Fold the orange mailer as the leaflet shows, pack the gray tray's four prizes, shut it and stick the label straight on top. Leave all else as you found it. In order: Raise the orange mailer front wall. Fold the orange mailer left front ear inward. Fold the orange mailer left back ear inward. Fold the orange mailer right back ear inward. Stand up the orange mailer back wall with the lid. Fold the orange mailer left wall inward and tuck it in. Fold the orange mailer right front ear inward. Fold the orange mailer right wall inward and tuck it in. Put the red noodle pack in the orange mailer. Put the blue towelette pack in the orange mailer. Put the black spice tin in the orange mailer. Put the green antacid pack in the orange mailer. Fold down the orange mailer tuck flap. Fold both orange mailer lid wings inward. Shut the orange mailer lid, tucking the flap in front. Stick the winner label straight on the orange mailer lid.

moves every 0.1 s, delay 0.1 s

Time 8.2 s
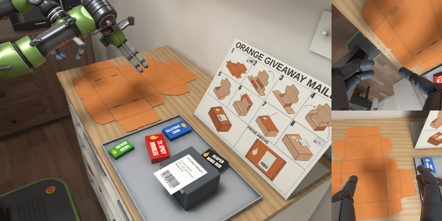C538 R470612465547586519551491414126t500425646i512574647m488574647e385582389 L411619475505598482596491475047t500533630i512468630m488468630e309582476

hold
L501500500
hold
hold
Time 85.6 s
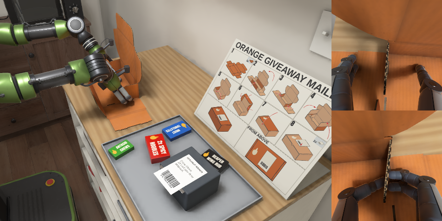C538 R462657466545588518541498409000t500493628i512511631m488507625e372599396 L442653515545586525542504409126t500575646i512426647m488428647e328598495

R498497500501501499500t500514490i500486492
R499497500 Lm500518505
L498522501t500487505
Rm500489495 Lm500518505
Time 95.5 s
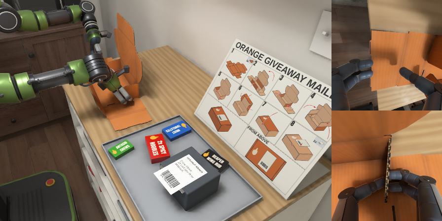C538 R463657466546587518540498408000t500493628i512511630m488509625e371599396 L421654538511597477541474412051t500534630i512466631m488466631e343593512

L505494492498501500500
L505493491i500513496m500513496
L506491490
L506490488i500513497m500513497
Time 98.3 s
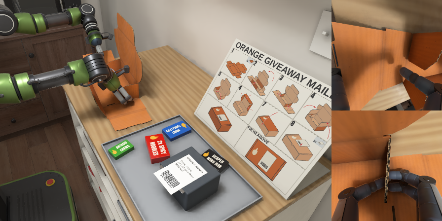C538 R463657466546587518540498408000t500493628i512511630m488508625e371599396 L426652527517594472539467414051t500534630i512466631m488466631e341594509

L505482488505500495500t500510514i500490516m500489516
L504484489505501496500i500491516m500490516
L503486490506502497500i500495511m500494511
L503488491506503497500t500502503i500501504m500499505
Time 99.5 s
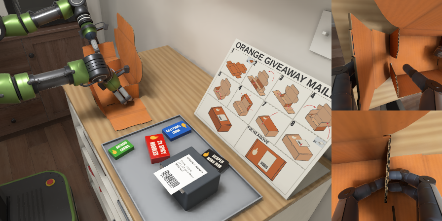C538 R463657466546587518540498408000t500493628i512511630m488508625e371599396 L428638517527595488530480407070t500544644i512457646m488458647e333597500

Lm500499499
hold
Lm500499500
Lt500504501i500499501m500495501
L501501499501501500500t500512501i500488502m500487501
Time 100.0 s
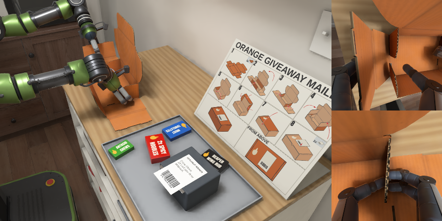C538 R463657466546587518540498408000t500493628i512511630m488508625e371599396 L428638517527595488530480407071t500545645i512458645m488457646e333597500

L501500497502502500500t500514501i500484502m500485501
L501500495503503499500i500484500
L501500493504504499500i500492500m500493500
L500499491505505499500i500498500
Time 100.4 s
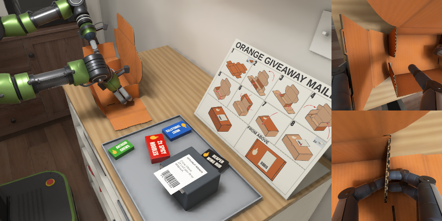C538 R463657466546587518540498408000t500493628i512511630m488508625e371599396 L428638516528596490527482406099t500558646i512441647m488442647e333597500

L500499489506505498500
L500499489507505498500i500502500
L500499488507505498500
L500500489506505499500m500501500
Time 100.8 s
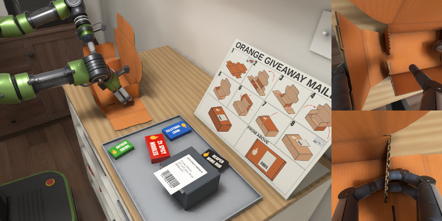C538 R463657466546587518540498408000t500493628i512511630m488508625e371599396 L428637513529595495521488403102t500559646i512439647m488440647e331598498

L500499489506505499500i500504500
L499499489506506498500i500505500m500502500
L499499488505506498500t500506500i500500501m500496500
L497500488504506498500t500514500i500494502m500488500
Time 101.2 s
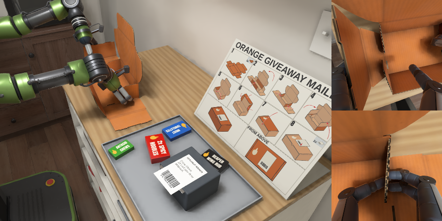C538 R463657466546587518540498408000t500493628i512511630m488508625e371599396 L427637509531595500515496401102t500559646i512439646m488441647e329598496

L496500489503506498500t500514500i500488501m500487500
L495500489502506498500t500510500i500489501m500489500
L493500489501506497500i500492499m500495500
L493501489501506497500m500499500
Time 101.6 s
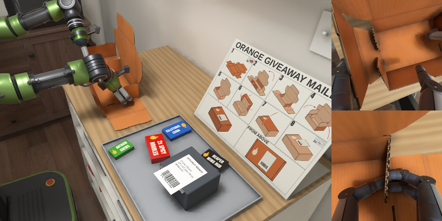C538 R463657466546587518540498408000t500493628i512511630m488508625e371599396 L425636505534594502507499400126t500574646i512424647m488426646e326599494

L492500489501507497500
L492500489501507497500
L492500489501507497500i500501501
L493500489500506497500i500503501
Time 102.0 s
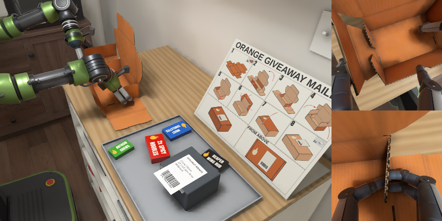C538 R463657466546587518540498408000t500493628i512511630m488508625e371599396 L422636501538593500499500400126t500575646i512421645m488426647e321599493

L493501489501506498500i500505502
L494501490502506498500i500506502
L495503491504506498500i500507502
L497505493508506499500
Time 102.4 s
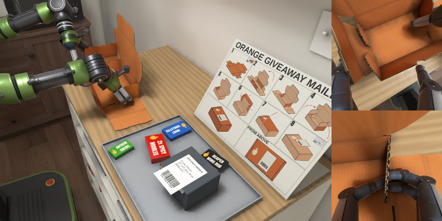C538 R463657466546587518540498408000t500493628i512511630m488508625e371599396 L419636497541591499492502400126t500575646i512422646m488426647e317599492

L500507495511505499500i500506502
L503509496514504500500i500506502
L505510498514503500500
L508508500512503501500
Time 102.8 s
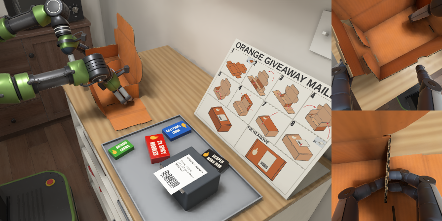C538 R463657466546587518540498408000t500493628i512511630m488508625e371599396 L419638495542590511486518403126t500575646i512426646m488426647e315599491

L512506502508503501500i500505502
L516503504504503501500
L518502505
L517501504501502501500
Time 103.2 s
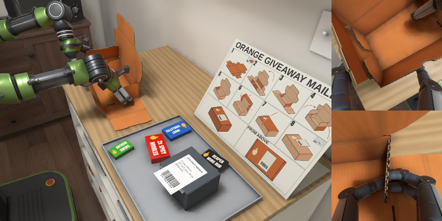C538 R463657466546587518540498408000t500493628i512511630m488508625e371599396 L422639496542589516483525405126t500575646i512428647m488426647e317599491

L515501503i500502501
L513501501501501502500
L511502500i500501501
L509501500501500502500
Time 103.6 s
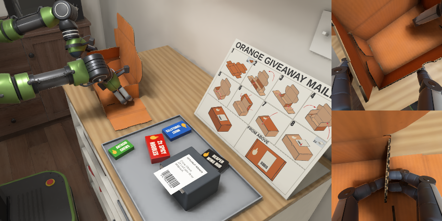C538 R463657466546587518540498408000t500493628i512511630m488508625e371599396 L426639497541590517482526405126t500575646i512428647m488426647e323599492

L507502500
Li500502501
Lt500499500i500501500
hold
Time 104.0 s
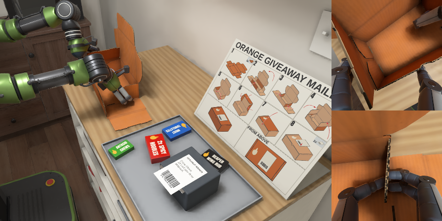C538 R463657466546587518540498408000t500493628i512511630m488508625e371599396 L428639496540590517481527405126t500575645i512426647m488426647e325599493

hold
L504500499501501500500t500499500
L505499496502502500500
L507498492503503500500
L508498489503504500500i500503501
L509498486503504501500
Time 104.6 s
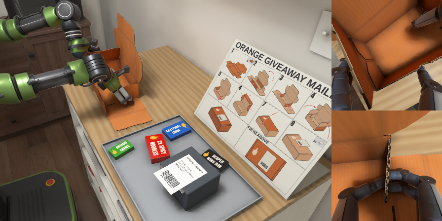C538 R463657466546587518540498408000t500493628i512511630m488508625e371599396 L429639495540590519479529407126t500575645i512423646m488426647e327599492

L510500484501504501500i500506502
L510502484499503501500
L510505484496502502500i500508503
L510508486495501503500
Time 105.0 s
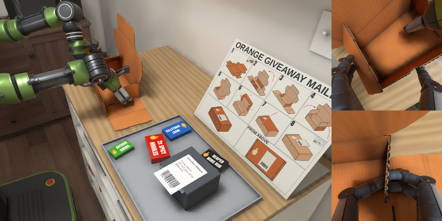C538 R463657466546587518540498408000t500493628i512511630m488508625e371599396 L432638490540590519475530408126t500575645i512424645m488423645e330598492

L509511487494500504500i500507503m500504502
L508513489494500506500i500506503m500507503
L507515491492499509500i500504502m500509504
L506517496489499511500i500499500m500511505
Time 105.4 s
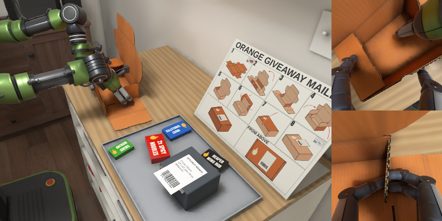C538 R463657466546587518540498408000t500493628i512511630m488508625e371599396 L434641486537592515475525407126t500575645i512429648m488419644e333598492

L504518500487499512500i500496498m500512505
L501519505485499512500m500512504
L499518508486499511500t500500501m500509503
L497515511489499508500
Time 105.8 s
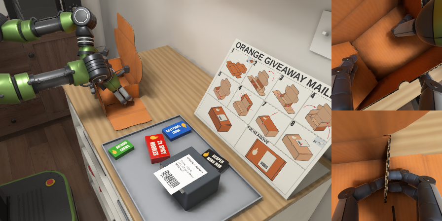C538 R463657466546587518540498408000t500493628i512511630m488508625e371599396 L435646484524597503473510404126t500575645i512428647m488428648e341596493

L496511513493500506500i500499500m500501501
L495507514496500504500m500498500
L495504514m500495499
L495503514m500493498
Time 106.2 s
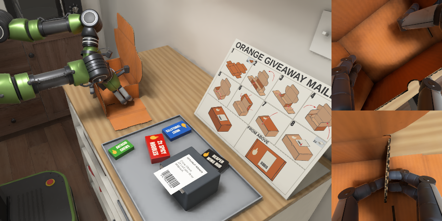C538 R463657466546587518540498408000t500493628i512511630m488508625e371599396 L433650488517598493473498404126t500576645i512426647m488434650e344595495

L494505514t500498501m500489496
L494508514m500484494
L494510513m500480493
L494512511t500497500m500475491
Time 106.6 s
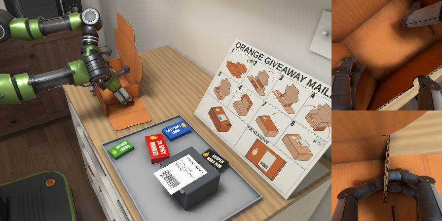C538 R463657465546587519540498408000t500492628i512510630m488507624e371599396 L433649490518598493470498405125t500576645i512426647m488443652e344595496

L494513510m500471489
L494513509t500497500m500467487
Lm500464485
Lm500462483
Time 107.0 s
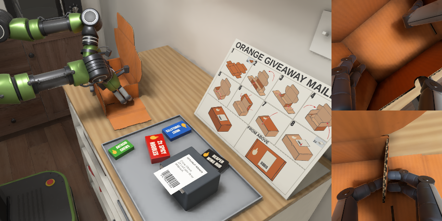C538 R462657466546587519540499408000t500491628i512509630m488506624e371599396 L432650491518598494470499405122t500573646i512426647m488443651e344595496

Lt500502500m500460482
Lm500459480
Lm500459479
Lm500461478
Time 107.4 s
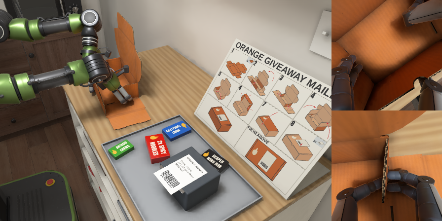C538 R462657466546587519540499408000t500491628i512509630m488506624e371599396 L432651491517598494470499404126t500575646i512426647m488435649e343595496

Lm500466479
L499504506
Lm500472482
L499503506m500473483
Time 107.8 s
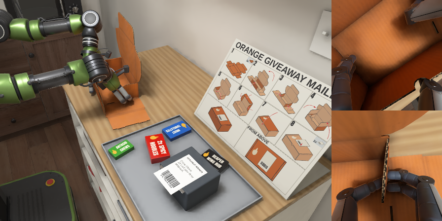C538 R462657466546587519540499408000t500491628i512509630m488506624e371599396 L431652491516598492471497404126t500575646i512426647m488423645e343595496

L500502504m500474484
L501498502500498501500m500476484
L503493498499499501500m500478485
L504485495498500501500m500479486
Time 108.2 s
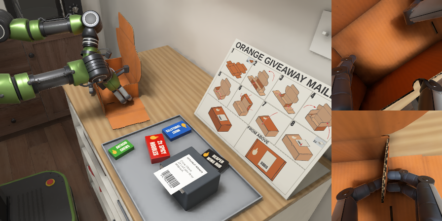C538 R462657466546587519540499408000t500491628i512509630m488506624e371599396 L431652491516598492471497404126t500575646i512426647m488420645e344595496

L503476494496499502500m500482488
L503468495494498503500m500488491
L503464498492494503500m500494495
L503465501491490504500m500499498
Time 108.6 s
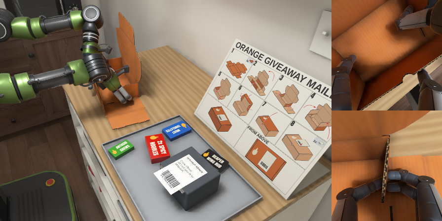C538 R462657467546587519540499408000t500491628i512509630m488506624e371599396 L432645488514598487471492405126t500575646i512426647m488408638e345594497

L504468504491486505500m500503501
L506472506491482505500m500505503
L507477508492479505500m500506503
L507483508493478504500m500508505
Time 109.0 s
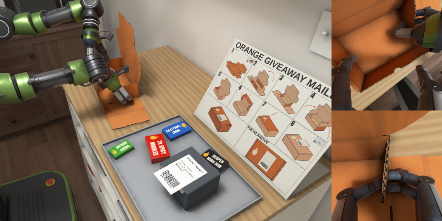C538 R462657467546587519540499408000t500491628i512509630m488506624e371599396 L433632489512597477489479403126t500575646i512426647m488413640e346594499

L506489508494478504500m500511506
L505494507495478503500m500509505
L505497507496478503500m500507503
L505498506497480502500
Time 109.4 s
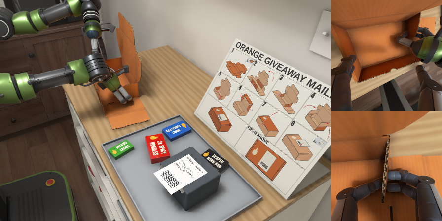C538 R462657467546587519540499408000t500491628i512509630m488506624e371599396 L435628492513596474512472405126t500575646i512426647m488422645e344595499

L504499504498485501500
L503500503498490501500
L502500502499494500500
hold
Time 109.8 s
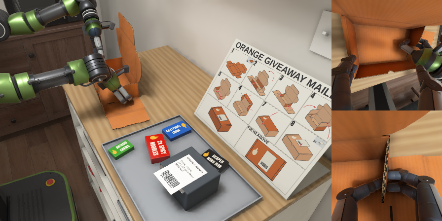C538 R462657467546587519540499408000t500491628i512509630m488506624e371599396 L436627494517595474532470410126t500575646i512426647m488426646e341596499

L502501500500499500500
hold
hold
hold
hold
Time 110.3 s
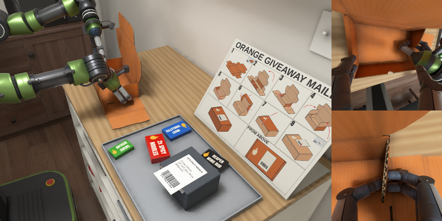C538 R462657467546587519540499408000t500491628i512509630m488506624e371599396 L436627494517595474534469411126t500575646i512426647m488426646e340596499

hold
L501500499
hold
hold
L502501499
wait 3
L501502500
L501503501
L501505502
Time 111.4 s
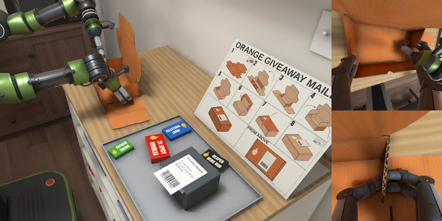C538 R462657467546587519540499408000t500491628i512509630m488506624e371599396 L436627494517595474534469411126t500575646i512426647m488426646e340596499

L501505502
L500505502
L500504501
L501503501
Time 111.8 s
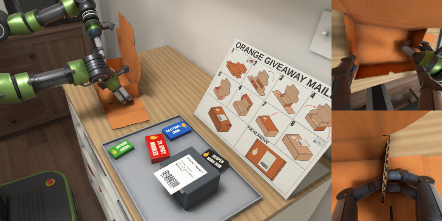C538 R462657467546587519540499408000t500491628i512509630m488506624e371599396 L436628494517595474534469411126t500575646i512426647m488426646e340596499

hold
hold
hold
L501502499
L501504499
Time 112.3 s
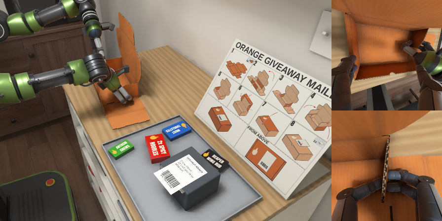C538 R462657467546587519540499408000t500491628i512509630m488506624e371599396 L435629495517595474534469411126t500575646i512426647m488426646e340596499

L501507499
L502508500
L502507500
L502508500
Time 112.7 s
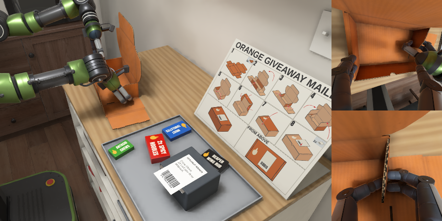C538 R462657467546587519540499408000t500491628i512509630m488506624e371599396 L435630495517595474534469411126t500575646i512426647m488426646e339596499

L502509500
L501509500
L501509500
R499519497 L501509500
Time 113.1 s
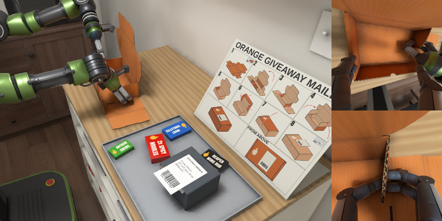C538 R462657466546587519540499408000t500491628i512509630m488506624e371599396 L435630495516596476534472411126t500575646i512426647m488426646e340596499

Lm500499501
hold
L501509501497501499500
L501509501
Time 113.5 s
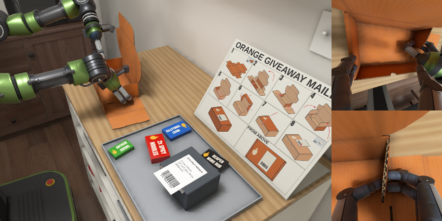C538 R462657467546587519540499408000t500491628i512509630m488506624e371599396 L436630494516596477534472410126t500575646i512426647m488426647e340596498

hold
Lm500499499
R499517497 L501507501
R499515497 L501505500497500499500m500498499
R499511498500500500500 L501501500498500499500
R499506498500501500500 L501497500499500499500m500498499
